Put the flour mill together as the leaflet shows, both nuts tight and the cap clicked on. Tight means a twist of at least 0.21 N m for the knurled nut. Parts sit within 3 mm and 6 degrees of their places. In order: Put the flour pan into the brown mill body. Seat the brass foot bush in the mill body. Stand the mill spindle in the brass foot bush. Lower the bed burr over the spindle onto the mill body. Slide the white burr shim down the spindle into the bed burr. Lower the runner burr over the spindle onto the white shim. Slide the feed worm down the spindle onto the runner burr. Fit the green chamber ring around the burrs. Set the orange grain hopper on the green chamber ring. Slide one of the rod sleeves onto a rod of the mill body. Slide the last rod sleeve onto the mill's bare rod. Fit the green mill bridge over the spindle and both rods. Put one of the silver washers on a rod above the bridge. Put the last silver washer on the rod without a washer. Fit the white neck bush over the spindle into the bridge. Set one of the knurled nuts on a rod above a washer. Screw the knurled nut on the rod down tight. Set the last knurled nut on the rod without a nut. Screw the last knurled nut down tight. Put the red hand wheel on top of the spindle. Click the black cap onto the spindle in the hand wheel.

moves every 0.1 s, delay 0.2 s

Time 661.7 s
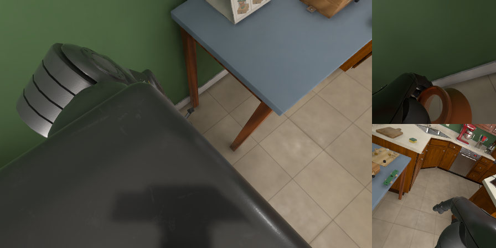C570 R614534257489597522590500545096t515488623i523603625m507606626r490540566l478539560e617537175 L459736327500600500586500449067t516495624i520411625m504414625r488416622l472416609e458615319 E549566

B497446528
B497439532
B497435535
B497434536
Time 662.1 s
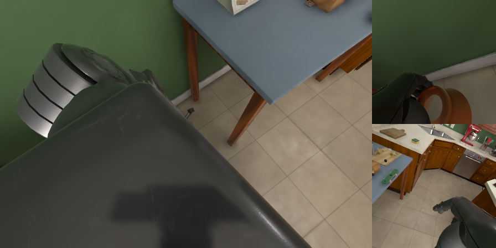C570 R615535256488597523590500544096t515488623i523603625m507606626r490540566l478539560e615538176 L460736327500600500586500449067t515494624i521411625m504414625r488416622l472416609e457615322 E549566

L500499500 B497433537
R501499500 B497437535
B498442532
B498448528
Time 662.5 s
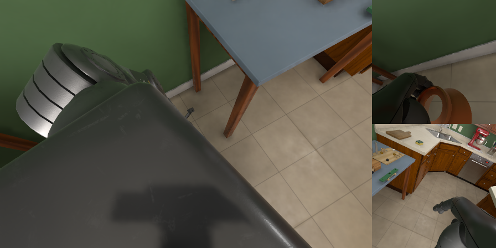C570 R614535257488597523590500545096t515488623i523603625m507606626r490540566l478539560e616538177 L459736328500600500586500449067t515494624i521411625m504414625r488416622l472416609e457615320 E549566

B498458523
Lt501479499 B498470516
B499483509
hold
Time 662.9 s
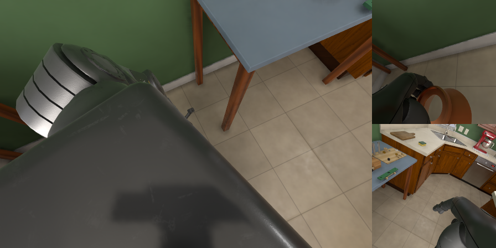C570 R614535257488596524590500545096t515488623i523603625m507606626r490540566l478539560e614537178 L458735328499600500586501449067t515495624i521411625m504414625r488416622l472416609e456615322 E549566

hold
hold
hold
hold
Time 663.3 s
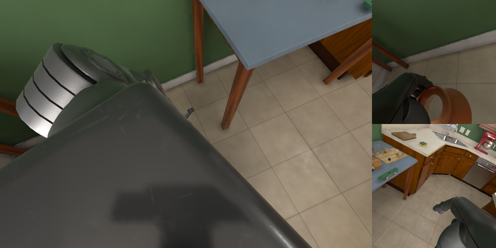C570 R614535257489597523589500545096t515488623i523603625m507606626r490540566l478539560e617537177 L459736328500600500586500449067t515495624i521411625m504414625r488416622l472416609e458615319 E549566

hold
hold
hold
E494497
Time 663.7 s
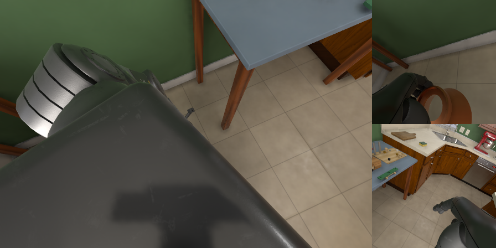C570 R614535257488597523590500545096t515488623i523603625m507606626r490540566l478539560e617537176 L459736328500600500586500449067t515495624i521411625m504414625r488416622l472416609e458615320 E549566

E474488
E442473
E407457
E380444
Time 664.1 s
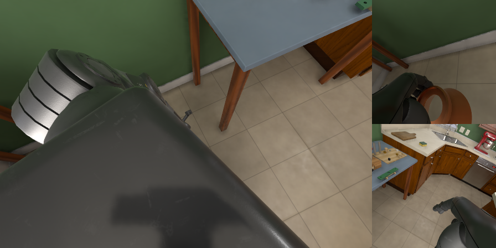C569 R613535262487597523587500549096t515488623i523603625m507606626r490540566l478539560e619538181 L455736325500600500588500453067t515495624i521411625m504414625r488416622l472416609e454615317 E546565

E370440
E377443
E404456
E440472
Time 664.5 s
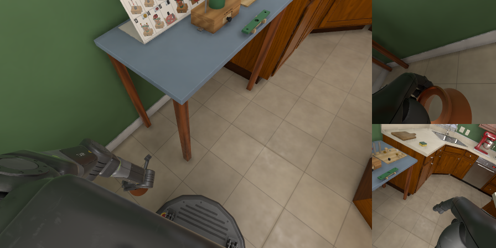C559 R588538306478597514556500583096t515488623i523603625m507606626r490540566l478539560e630541237 L418739291500600500600500498067t515495624i521411625m504414625r488416622l472416609e421618283 E519552

hold
hold
hold
hold
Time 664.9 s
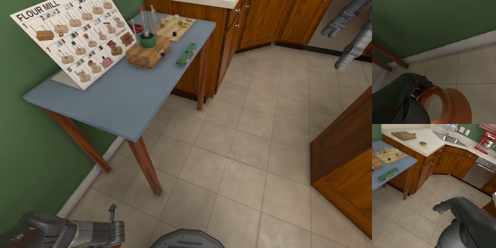C552 R565540325475597508532500595096t515488623i523603625m507606626r490540566l478539560e624543269 L405741265500600500597500525067t515495624i521411625m504414625r488416622l472416609e410620258 E504545

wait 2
Ri500504499
Rt501496499i500508497m500502499r500500502
Rt500488495i499513494m499509495r499501514l501499507 Lt502478499m500506499
Rt500482489i498519487m498515490r496527543l499509532
Rt499482487i498517487m498515488r495568543l494546544
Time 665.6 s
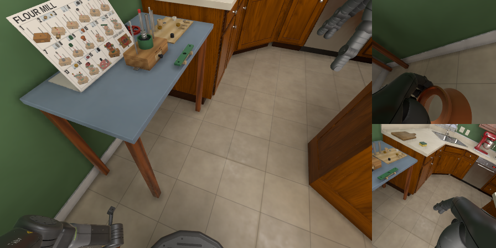C552 R565540325475597508532500595096t515487623i524607624m507607625r490540567l478539560e624543269 L405741265500600500597500525067t515495624i521411625m504414625r488416622l472416609e410620258 E504545

Rt500487488m498514488r498580522l490582517
Rt503493493i499507494m499510492r501561495l491570494
Rt500498497r502528490l497536482
Rr501512494l501510491
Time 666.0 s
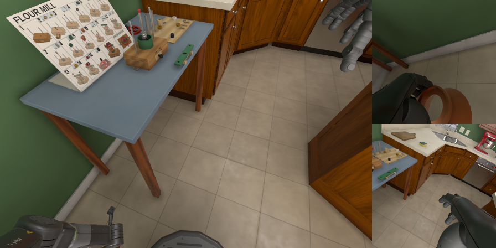C552 R565540325475597508532500595096t515465608i521627610m504627611r486612614l471603602e624543269 L405741265500600500597500525067t516495624i521411625m504414625r488417622l472416609e410620258 E504545

Rt499500500l501506493 L499497500t499478499i499513500
Rl500504495 L497491502503498498500
Rr500500499 L494482506506496496500
L488470511510493494500
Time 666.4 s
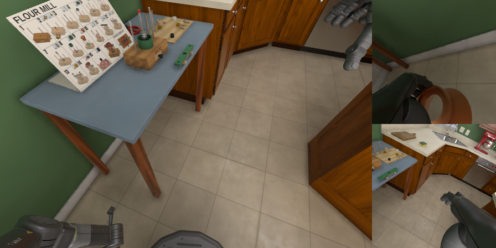C552 R565540325475597508532500595096t515464607i521630607m504630608r488631605l470624585e624543269 L405741265500600500597500525067t516495624i521411625m504414625r488417622l472416609e408620258 E504545

L485460515513491492500
L482452516515490490500
L482449518516489489500
L481449517517489489500
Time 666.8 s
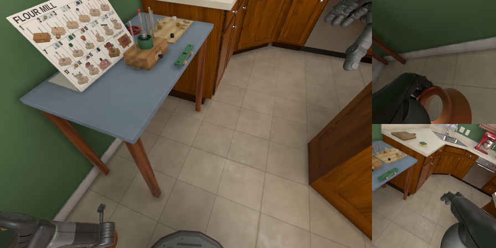C552 R565540325475597508532500595096t515464607i521630607m504630608r488631604l470624585e624543269 L401729269507599513594489533067t515495624i521411625m504414625r488417622l472416609e391607258 E504545

L483452517516490489500
L488465512512493492500
L493478508507496495500
L496488504504497497500
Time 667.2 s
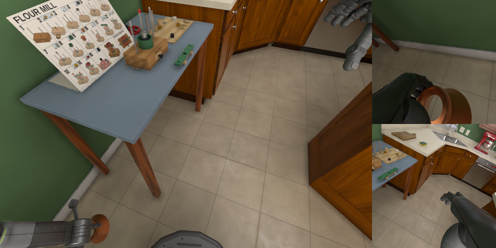C552 R565540325475597508532500595096t515464607i521630607m504630608r488631604l470624585e624543269 L396713276516593533587471540067t515495624i521411625m504414625r488417622l472415609e379594254 E504545

L496489503503498498500
L497489503504498498500
L496489503504498498500
L496489503504498498500
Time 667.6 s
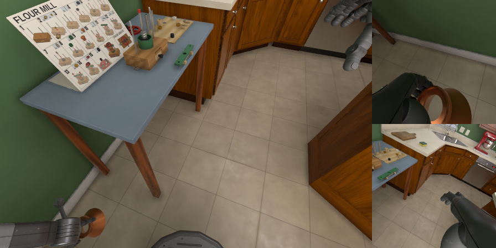C552 R565540325475597508532500595096t515464607i521630607m504630608r488631604l470624585e624543269 L393706279520589541583462542067t515495624i521411625m504414625r488417622l472415609e374587251 E504545

L499490503503498497500e495495489
L501491503503497497500e494499475
L499490503503498497500e495504465
L499490505503498498500e497507460
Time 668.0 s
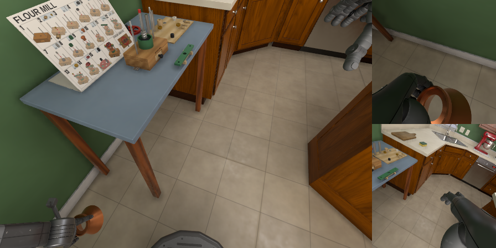C552 R565540325475597508532500595096t515464607i521630607m504630608r488631604l470624585e624543269 L393703281521586546580458542067t515495624i521411625m504414625r488417622l472415609e372585246 E504545

L498489505503499498500e500508458
L496489504503498498500e503510457
L493489503504498499500e505508460
L494489504504497498500e507509464
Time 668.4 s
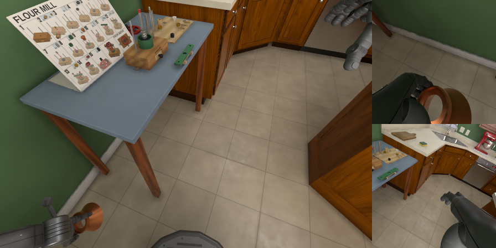C552 R565540325475597508532500595096t515464607i521630607m504630608r488631604l470624585e624543270 L393700282523584548578454543067t515494624i521411625m504414625r488417622l472415609e371587235 E504545

L495489504504497499500e507507470
L494489503503497499500e504503479
L496490503504498499500e500497488
L497490503504498498500e498495494
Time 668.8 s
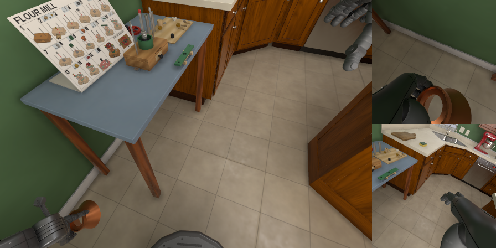C552 R565540325475597508532500595096t515464607i521630607m504630608r488631604l470624585e624543270 L390696283523582553576451544067t515494624i521411625m504414625r488417622l472415609e373590220 E504545

L498490503503498498500
L497490503503498498500
L494484506505497497500
L489470511510494494500
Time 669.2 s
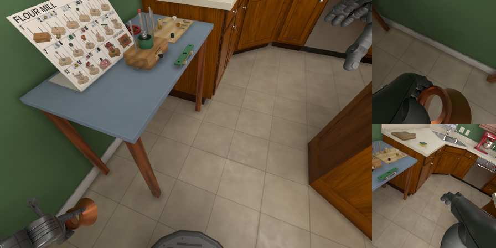C552 R565540325475597508532500595096t515464607i521630607m504630608r488631604l470624585e624543270 L389692284523579557573447543067t515494624i521411625m504414625r488417622l472415609e372588218 E504545

L485457516515490491500
L485451518517489489500e489463489
L485451519517489489500e499477472
L484451519517489489500e508491458
